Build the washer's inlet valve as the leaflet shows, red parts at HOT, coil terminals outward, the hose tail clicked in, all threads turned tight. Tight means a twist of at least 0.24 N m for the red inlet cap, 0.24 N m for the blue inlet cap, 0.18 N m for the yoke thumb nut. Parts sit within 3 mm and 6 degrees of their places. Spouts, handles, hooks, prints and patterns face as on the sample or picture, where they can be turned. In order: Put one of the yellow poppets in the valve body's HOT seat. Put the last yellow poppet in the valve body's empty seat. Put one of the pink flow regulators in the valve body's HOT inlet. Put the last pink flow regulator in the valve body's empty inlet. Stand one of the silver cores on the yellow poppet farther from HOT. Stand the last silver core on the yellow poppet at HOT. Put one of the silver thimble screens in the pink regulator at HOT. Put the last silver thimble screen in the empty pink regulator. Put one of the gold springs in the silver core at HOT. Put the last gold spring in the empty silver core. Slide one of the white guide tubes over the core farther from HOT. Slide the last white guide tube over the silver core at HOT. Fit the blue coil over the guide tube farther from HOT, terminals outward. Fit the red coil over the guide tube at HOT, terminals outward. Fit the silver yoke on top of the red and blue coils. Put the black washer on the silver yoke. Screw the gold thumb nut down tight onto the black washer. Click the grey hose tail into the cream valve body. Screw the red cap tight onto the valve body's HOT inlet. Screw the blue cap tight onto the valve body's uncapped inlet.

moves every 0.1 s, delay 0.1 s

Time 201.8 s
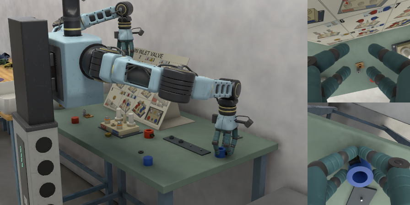C516 R561639593500600500446500416000t519492631i519505631m481526631r481478631e514567535 L467580732500600500535500406024t519520631i519480631m481481631r481519631e395548747

R499495500t500504498i500493497m500491498r500508498
R499490500t500505498i500492497m500490498r500509498
R499485500t500503499i500495498m500494499r500506498
R499482500
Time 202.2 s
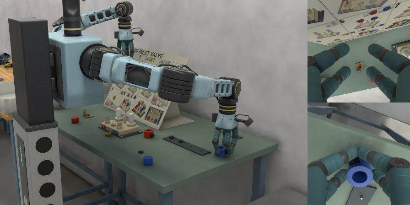C516 R561637593500600500446500416000t519493630i519505630m481525631r481478631e514566535 L467580732500600500535500406024t519520631i519480631m481481631r481519631e395548747

R499481500
R499484500i500494497m500492498r500507498
R499488500t500504498i500492497m500491498r500509498
Rt500505498i500491496m500489498r500510498
